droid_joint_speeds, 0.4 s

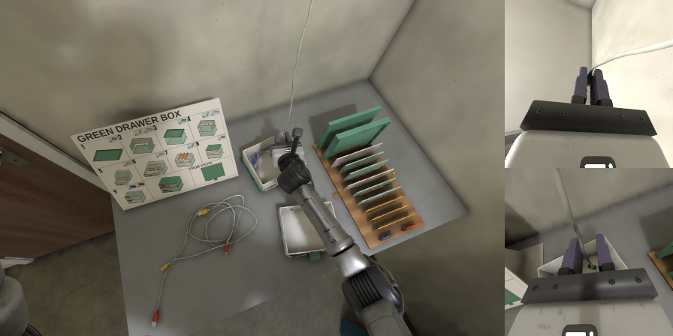R joints 31 6 -52 74 -22 -28 -127, 632 42 136, 87 39 -32, 41 -91 -1, 25. L joints 132 7 -71 36 47 -9 -113, 613 58 1142, 65 -40 65, 68 69 -26, 10. Torso joints 576. Base. Head 17 66. Camera 217 17 802, 39 12 -91, 29 -96 0

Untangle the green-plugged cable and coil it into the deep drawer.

[0.05, 0.04, -0.04, 0.10, 0.10, -0.10, -0.03, 0.53, -0.02, 0.01, 0.05, 0.03, -0.07, -0.02, 0.02, 1.00, 0.000, 0.000, 0.000, 0.000, 0.00, 0.00]
